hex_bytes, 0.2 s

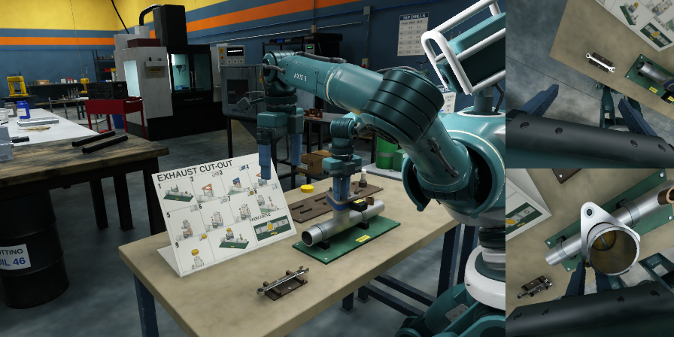R 255 401 1033, 0 100 -1, 93 0 37, 17. L 55 219 751, 0 100 0, 60 0 80, 110. Base. Camera 554, -1 28 96, 100 4 0

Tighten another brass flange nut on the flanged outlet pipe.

7FC80380A8087FE7E2D78800800800800800800000800800800
